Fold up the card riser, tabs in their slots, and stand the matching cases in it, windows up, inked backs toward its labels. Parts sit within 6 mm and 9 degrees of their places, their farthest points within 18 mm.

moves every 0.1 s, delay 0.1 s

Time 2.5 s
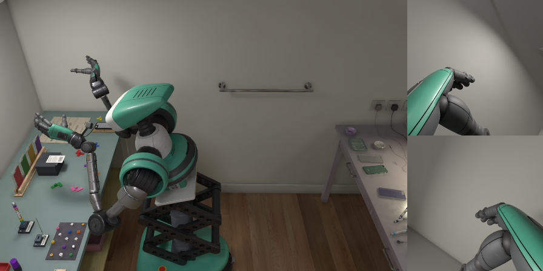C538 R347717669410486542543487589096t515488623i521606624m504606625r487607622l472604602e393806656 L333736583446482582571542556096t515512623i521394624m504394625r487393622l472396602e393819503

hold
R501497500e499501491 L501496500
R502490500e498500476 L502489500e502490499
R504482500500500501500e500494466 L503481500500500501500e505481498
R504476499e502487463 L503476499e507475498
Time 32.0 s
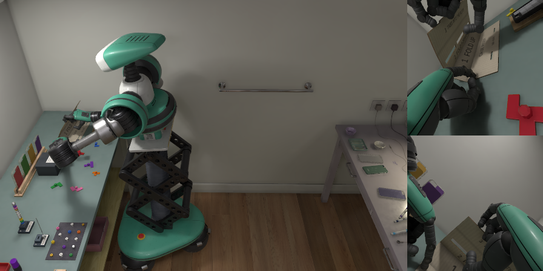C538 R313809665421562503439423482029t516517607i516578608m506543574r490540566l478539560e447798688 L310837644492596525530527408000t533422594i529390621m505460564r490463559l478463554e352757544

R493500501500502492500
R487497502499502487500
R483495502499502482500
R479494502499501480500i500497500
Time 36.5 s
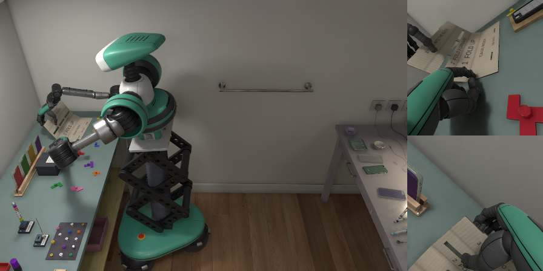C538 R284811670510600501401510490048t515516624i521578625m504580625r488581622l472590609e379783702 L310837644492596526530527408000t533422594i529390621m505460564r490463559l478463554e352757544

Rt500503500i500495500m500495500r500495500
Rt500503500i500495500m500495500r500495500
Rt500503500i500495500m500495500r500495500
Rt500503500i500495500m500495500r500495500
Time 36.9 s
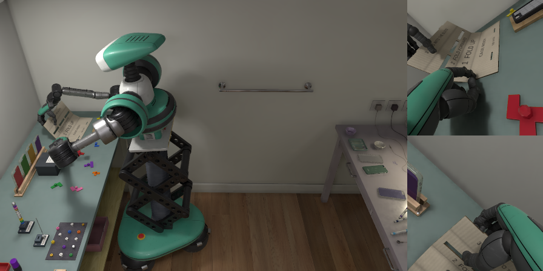C538 R284811670510600501401510490038t515519624i521572625m504573625r487574622l472590609e379783702 L310837644492596526530527408000t533422594i529390621m505460564r490463559l478463554e352757544

Rt500503500i500495500m500495500r500495500
Rt500504500i500495500m500495500r500495500
Rt500504500i500495500m500495500r500495500
Rt500504500i500495500m500495500r500495500
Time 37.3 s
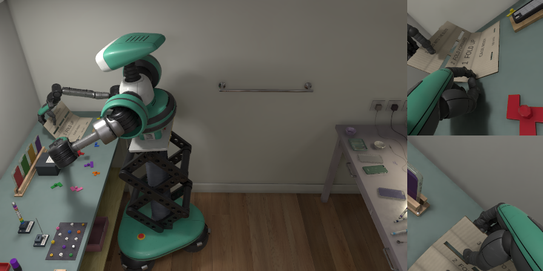C538 R284811670510600501401510490028t515523624i521565625m504567625r487568622l472590609e379783702 L310837644492596526530527408000t533422594i529390621m505460564r490463559l478463554e352757544

Rt500504500i500495500m500495500r500495500
Rt499504500i500494500m500495500r500495500
Rt499504500i500494500m500495500r500495500
Rt500504500i500494500m500495500r500494500
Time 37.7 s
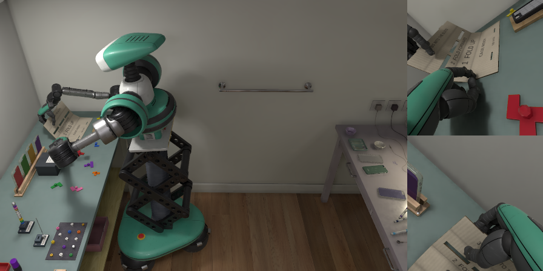C538 R284811670510600501401510490016t515528624i521559626m504560625r487562622l472590609e379783702 L310837644492596526530527408000t533422594i529390621m505460564r490463559l478463554e352757544

Rt500504500i500494500m500495500r500494500
Rt500504500i500494500m500495500r500494500
Rt500504500m500495500r500494500
Rt500504500m500496500
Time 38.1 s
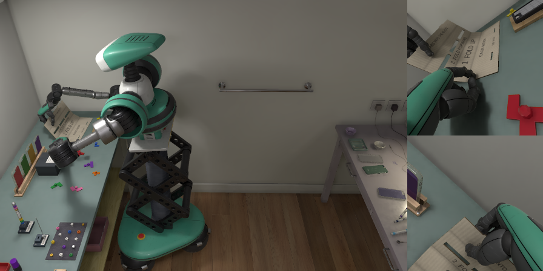C538 R284811670510600501401510490005t515533625i521552626m504554625r488554622l472590609e379783702 L310837644492596526530527408000t533422594i529390621m505460564r490463559l478463554e352757544

Rt500501499i500499499m500499498r500496499
Rt503519494i501504501m500494496r501493496l496501500
Rt503522492m500494496l498491503
Rt502519493i500502500m501493495r501496497 Li497514504
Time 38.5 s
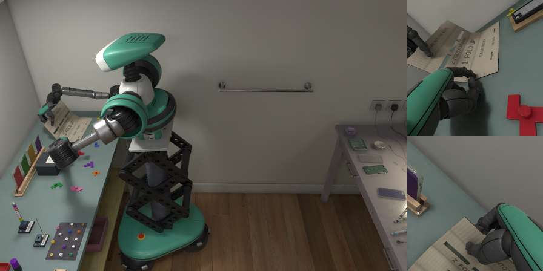C538 R284811670510599501401510490001t516537624i522555627m504550623r488548620l470590609e379783702 L310837644492596525530527408000t533422594i529390621m505460564r490463559l478463554e352757544

Rt502516494i500497499m501491495r502493496l499491502
Rt501515494l499491501
Ri501504501m499491495l500491501
Rl500491501
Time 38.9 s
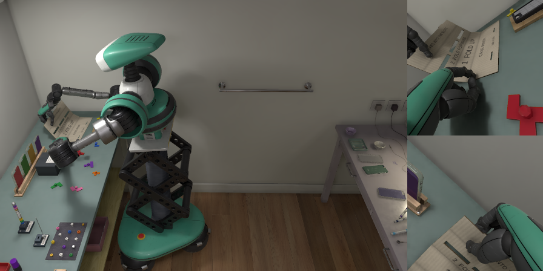C538 R284811670510599501401510490000t516538624i522554626m505550623r490548619l469576612e379783702 L309837644492596526530527408000t533422594i529390621m505460564r490463559l478463554e352757544

Rl500491500
Rt501515495m502492495l501491500
hold
hold
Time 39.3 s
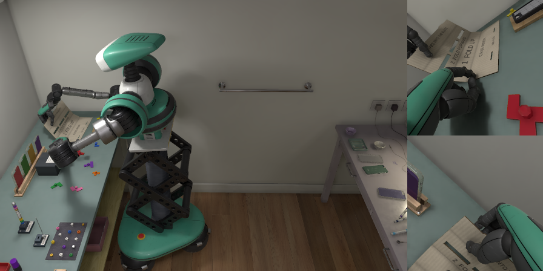C538 R284811670510600501401510490002t516537624i523559627m503549623r489547619l469565613e379783702 L309837644492596525530527408000t533422594i529390621m505460564r490463559l478463554e352757544

R499501500500501503500
R499501501500501506500
R499501501499501511500
R500502501499501515500
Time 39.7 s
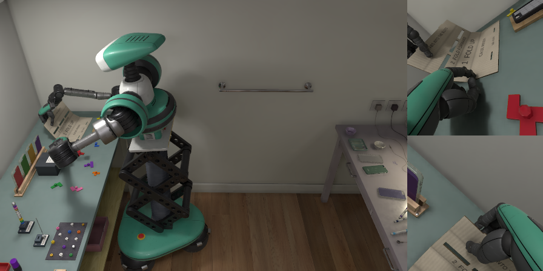C538 R284811670504600501401504490002t516537624i523559627m503549623r490548620l470563613e381784703 L309837644492596525530527408000t533422594i529390621m505460564r490463559l478463554e352757544

R501502501499500517500
R500503501498500517500
R500504501498501517500l503494499
R500504501499501517500
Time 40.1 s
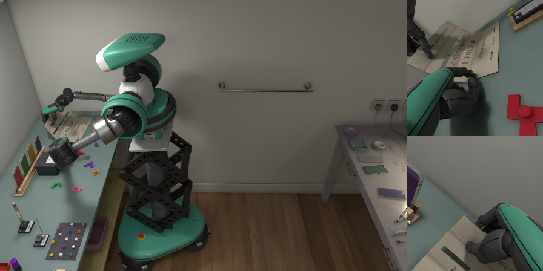C538 R284812670479598498403479490004t516536624i523561628m503549623r490548620l470563613e391789707 L309837644492596525530527409000t533422594i529390621m505460564r490463559l478463554e352757544

R499506501499501518500t501514495i500496499
R497509502498501518500l501497499
R494515502498500518500i499494499l501498499
R491520502499500518500t501516495m501493495l501498499
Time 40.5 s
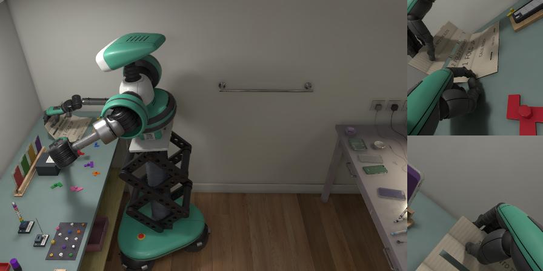C538 R283813670455589495411455491006t516535624i523563628m503549623r490548620l473556611e402794707 L309837644492596525530527409000t533422594i528390621m505460564r490463559l478463554e352757544

R491525503499501518500
R493527503498501518500
R495529503498501518500
R498529503498501517500
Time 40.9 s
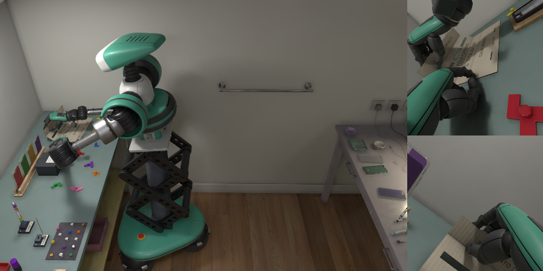C538 R279820670434575493426434492007t515535624i523564629m502549623r489548620l473555611e410799699 L309837644492596525530527409000t533422594i528389621m505460564r490463559l478463554e352757544

R500527502498501513500
R501523501498501508500 Li498515505
R501516500499501504500t502513496
Rt502512496l501498499
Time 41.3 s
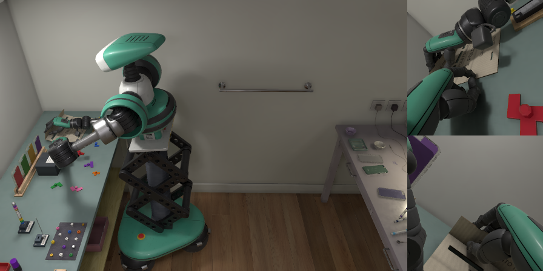C538 R278827671422562493438421493004t515537624i523563628m502550623r489549620l474555610e413802686 L309837644492596525530527409000t533422594i529389621m505460564r490463559l478463554e352757544

Ri499494499
Rt502511497
hold
Rt502510497i499494499r501494497l501499500
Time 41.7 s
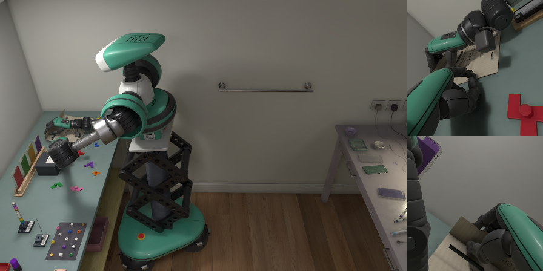C538 R279827670421561493439421493004t515537624i523564629m502550623r489549620l474554610e413802684 L309837644492596526530527409000t533422594i529390621m505460564r490463559l478463554e352757544

R503507502t501505499i500497500m501496498r500497498l500499500 Li498514504
R505506503499503499500t500500499i500499500m501500500r499500500l500501500
R507505503t500499500i500501500m501501500r499501500
R507504502t500498500i500502500m500501499r500501500l500503500 Li497514504
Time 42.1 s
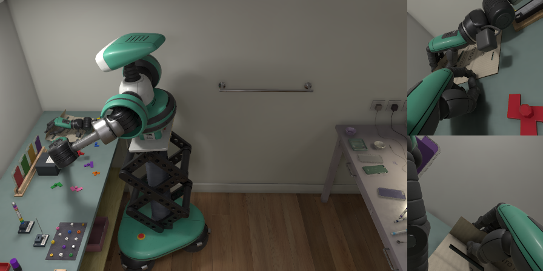C538 R280827671421561494439421494007t515537624i523566629m502552624r488550621l474554610e414802683 L309837644492596526530527409000t533422594i529390622m505460564r490463559l478463554e352757544

R508504501499501497500t500497500i500504500m499501499r501501499l500503500
R508503501500501495500t500495500i499502499m499501499r501502499l500504500 Li497515504
R509503500500500490500t500488500i499504497m499509499r500511500l499511500 Li497514503
R510504500500500485500t500480501i499509495m501515500r500518500l498515500
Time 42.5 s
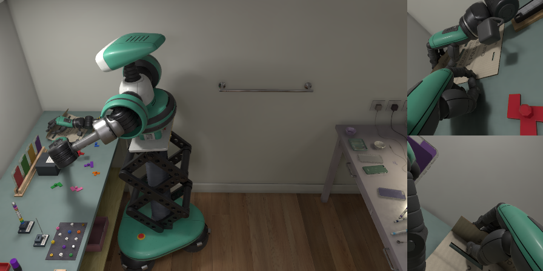C538 R283826671423564495436423495013t515535623i523569629m501558625r488556621l474558610e417803684 L309837644492596526530527409000t533422594i529391622m505460564r490463559l478463554e352757544

R511504499501500482500t501472500i498512494m503519499r500523499l498519500
R511506499501500481500t500468500i498520494m504519499r501524498l500517500 Li497515504
R510508499501500480500t500464499i498521495m504522498r501515500l500518499 Li497514504
R507508498501500480500t500473497i499518496m505522497r500512501l500511499
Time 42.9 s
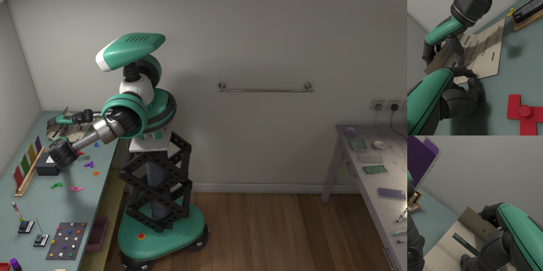C538 R288826671441581496419441494062t516509623i520589622m504584624r488584620l472583610e417800697 L309837644492596526530527409000t533422594i529391621m505460564r490463559l478463554e352757544

R506511498502500479500t501480498i500504502m501510500r499505501l502506499
R505514499502500479500i501494505m499498502l502504498e479491515
R504514499501500479500t500495500i501491505m498493503l502501500e478491511
R504513499501500479500t499505501i501488502m499497501r500496500l501499500 Li498514505
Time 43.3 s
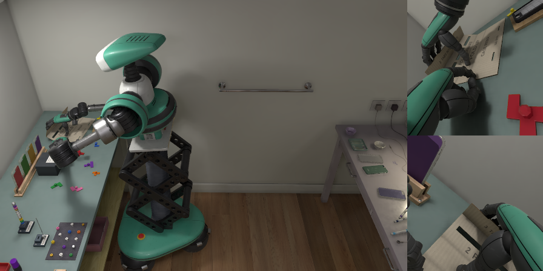C538 R291827671466594498406465493087t516495623i520598623m505596624r488592621l472594607e409796706 L309837644492596525530527409000t533422594i528391621m505460564r490463559l478463554e352757544

R503508499501500482500t499520502i500481502m499495501r500498500
R503502499501500487500t500531500i500474501m500490500r500496501l500495502
R502495498501499488500t501535497i501470501m500488500r500495501l500494502
R501487498501499485500t501520498i501474501m500491500r500496500 Li496513504
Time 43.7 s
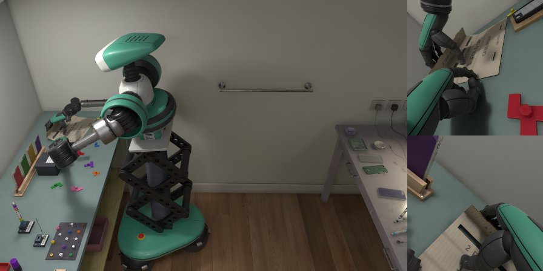C538 R291827672484599499401484494061t515519625i519596624m504593625r487590622l472591609e401793707 L309837644492596526530527409000t533422594i530391622m505460564r490463559l478463554e353757543

R499484497501501483500t499478500i502496501m500499500r500502500l500504499
R496484496500503482500l500504499
R493485494500506483500r500503500l500504499 Li495512503
R489487492500509485500
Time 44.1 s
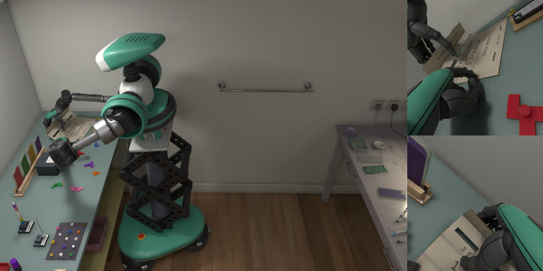C538 R290819671506600500400506497068t515507625i521590625m504590625r487591622l472592608e389789705 L310837644492596526530527409000t533422594i530391622m505460564r490463559l478463554e353757543

R488492493500509486500i500501500
R489499495499507485500i500501500
R492505497499505486500 Li496511503
R495507499499502490500
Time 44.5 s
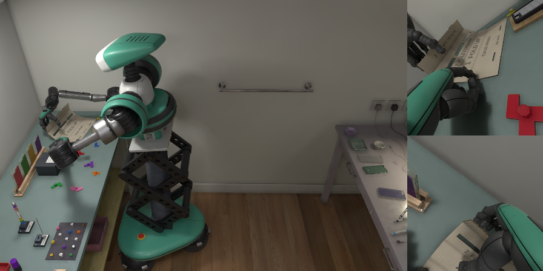C538 R287816668527596497404528509073t515503624i521591625m504590625r487591622l472592608e376783697 L310837644492596526530527409000t533422594i529391621m505460564r490463559l478463554e353757544

R497506500500500495500
R498503501500500498500
R499502501 Li496512504
hold
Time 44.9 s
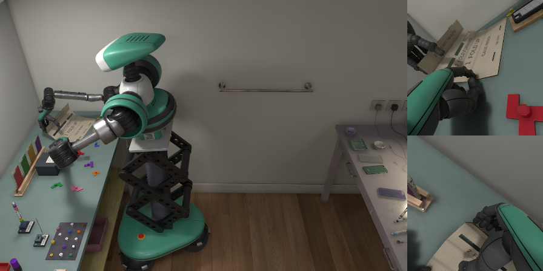C538 R287818668534594497407535510073t515503624i521591625m504590625r487591622l472592608e371780694 L310837644492596526530527408000t533422594i529391621m505460564r490463559l478463554e353757544

Rt500501500m500499500l500499500 Li496511504
R498502501500499502500t500507500i500494500m500494500r500494500l500494501
R497503502501499505500t500512500i500488500m500488500r500489500l500489501
R497504503502499509500t500512500i500488500m500488500r500489500l500486500
R498504504503498513500t500511500i500488500m500488500r500488500l500488500
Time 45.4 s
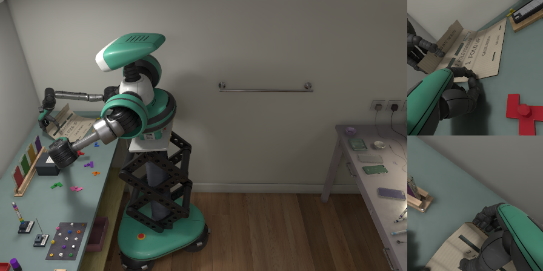C538 R286818668531595498405531509060t515509624i521584625m504584625r487585622l472585609e373781695 L310837644492596526530527408000t533422594i529390622m505460564r490463559l478463554e353757543

R500505504503497516500t500510500i500490500m500493500r500489500l500496500
R501505504503497516500t500508500i500495500m500495500r500495500l500496500
R500504503503497516500t500502500i500497500m500496500r500496500
R499504503503497516500m500500501
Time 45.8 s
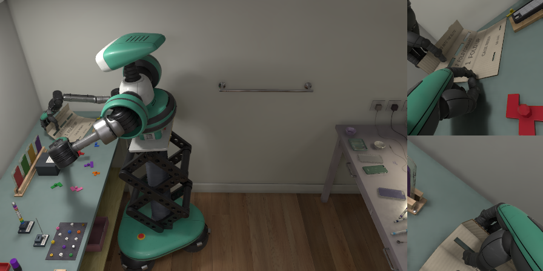C538 R286820670509600503401509507035t515522624i521571625m504572625r487572622l472574609e382787700 L310837644492596526530527408000t533422594i529391622m505460564r490463559l478463554e353757543

R500504504503497515500t501505499i500495499m500498500 Li496511503
R500504504502497515500t500502500i500499500m500499500
R500503503502497516500t500504499i500498499m500498499
R500503503503498516500t500499500i500502500m500499500
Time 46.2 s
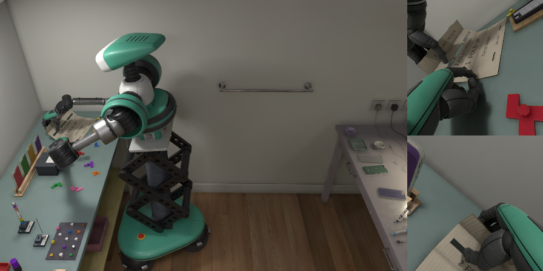C538 R285821671485599507401485502029t515525624i521568625m504570625r487570622l472572609e392791704 L310837644492596526530527408000t533422594i529391621m505460564r490463559l478463554e353757544

R501503503503498516500m500501500 Li496510504
R502503504503497516500t500498501m500501501
R503503504503497516500
R503503503503497516500 Li497511504
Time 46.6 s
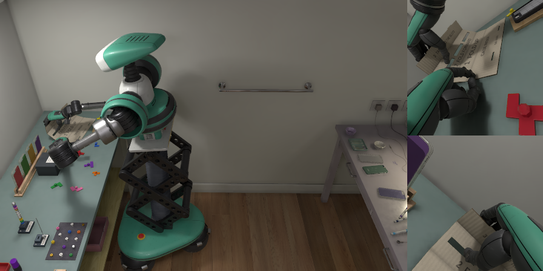C538 R285821672462592510408462497031t515524624i521570625m504570625r487570622l472572609e402794707 L310837644492596525530527408000t533422594i528389621m505460564r490463559l478463554e353757544

R504504503503497516500m500499499e523507497 Li498512504
R504505504503498515500
R501507504502498512500
R497509503501499507500i499498501 Li498512503
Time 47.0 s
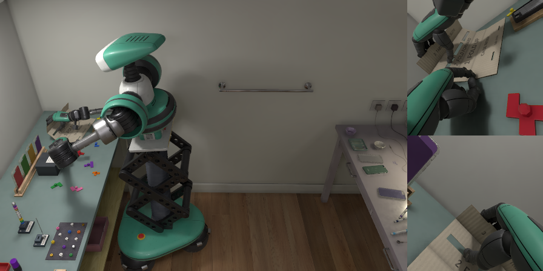C538 R286821673441580512420441491032t515524625i521571625m504569625r487570622l472572609e412797705 L309837644492596525530527409000t533422594i528389621m505460564r490463559l478463554e352757544

R495513502 Li498513503
R494517503501501501500i499497500 Li498512503
R493518503i500496499 Li498513504
R494517503500500501500t500498500
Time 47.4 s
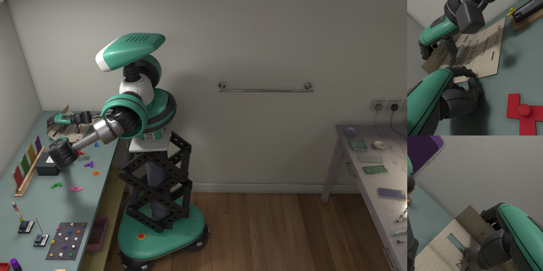C538 R285824674435575512424436489030t515525624i520571626m504569625r487570622l472572609e414799700 L309837644492596525530527409000t533422594i528389621m505460564r490463559l478463554e352757544

R494517503
R495517503t500494501
R496513502t501492502i500495500 Li498514505
Rt501490502i500495499
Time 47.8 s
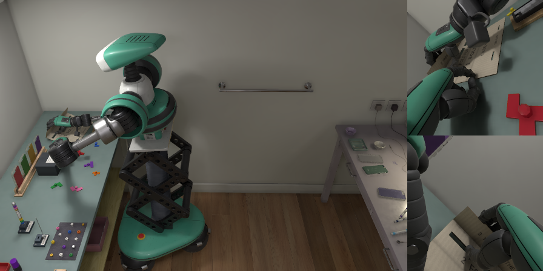C538 R284828674434574512425435489026t514530623i521572626m504569625r487570622l472572609e413800697 L309837644492596525530526409000t533422594i528389620m505460564r490463559l478463554e352757544

R497510502t502488502
Rt502487503i500494499 Li498515504
Rt502486503
Rt503484503
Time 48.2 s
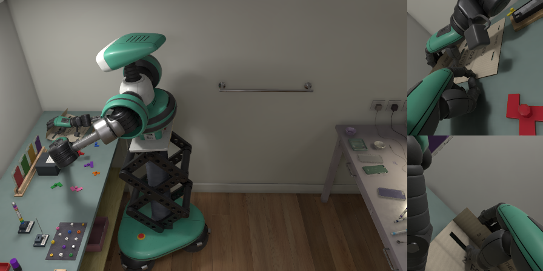C538 R283828674434575512424435489025t514530623i521571626m504569625r487570622l472572609e413800697 L309837644491596525530527409000t533422594i528389621m505460564r490463559l478463554e352757544

Rt503483503i501494499
Rt503483502
Rt503482502i500493498
Rt503482502i500498500m500497501r500498500l500498500 Li499515505
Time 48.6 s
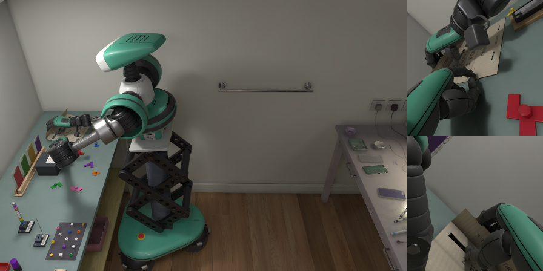C538 R283828674434574512425435489027t514528624i521571626m504569625r487570622l472572609e413800697 L309837644492596525530527409000t533422594i528390621m505460564r490463559l478463554e352757544

Ri500494501m500491500r499490499l499492501
Rm500487495r500487496
Ri500492500m500487495r501487495l499492500
Rm500487494r502488495l502491499
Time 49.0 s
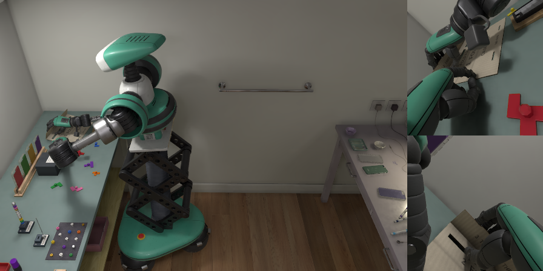C538 R283828674434574512425435488025t514527624i522569627m504564625r487562621l471566610e413800697 L309837644492596525531527409000t533422594i529390621m505460564r490463559l478463554e352757544

Rm501488494r502488494l502493499 Li497515504
Ri500497500m501488494r501488494
Ri500497500r501489494
Li497515504
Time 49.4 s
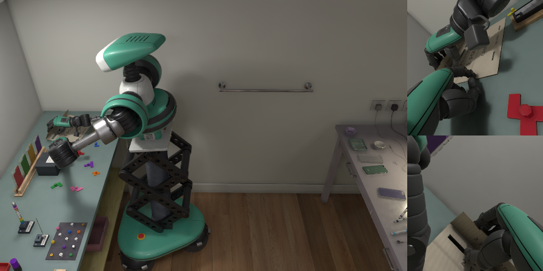C538 R283828674434574512425435488021t514525624i521564627m504559623r488555618l473557609e413800697 L309837644492596525531527409000t533422594i529390621m505460564r490463559l478463554e352757544

hold
hold
Ri500501499
Ri499486495
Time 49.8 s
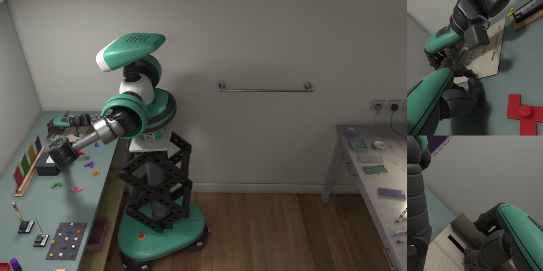C538 R283828674434574512425435488020t514525624i522563627m504557623r488554617l473557609e413800697 L309837644492596525530527409000t533422594i529390621m505460564r490463559l478463554e352757544

hold
Ri500487495
Ri500487495m501492495r501493496
Ri499487495m501492495r501493495
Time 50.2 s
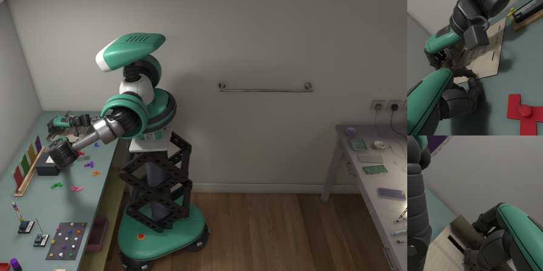C538 R282828674434574512425435488017t514524625i522558625m504554621r488550615l473557609e413800697 L309837644492596525530527409000t533422594i529390621m505460564r490463559l478463554e352757544

Ri498487495m501492495r501493495
Rm500492495r501493495
hold
hold
